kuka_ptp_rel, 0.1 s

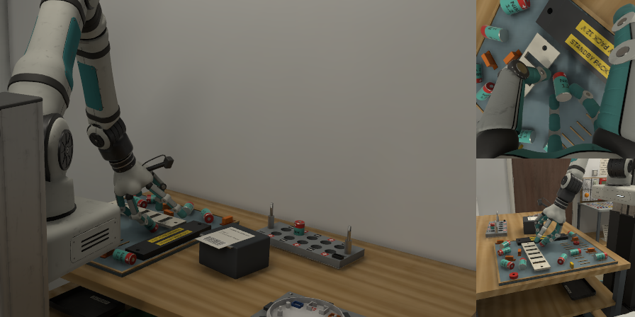R joints -22 36 115 -67 22 -71, 603 125 61, 43 -20 -88, -80 37 -47, 40, tips 0 -25 145, 102 -33 137, 19 23 146, -19 22 146, -101 -33 138. Torso joints 739. Base. Camera -782 -792 644, 87 43 -26, 45 -89 4

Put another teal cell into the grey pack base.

PTP_REL {A1 0.00, A2 -1.26, A3 0.19, A4 2.26, A5 0.49, A6 -2.45}
GRIP(24.6)
SET_little({little_x 2.0, little_y 0.5, little_z 1.0})
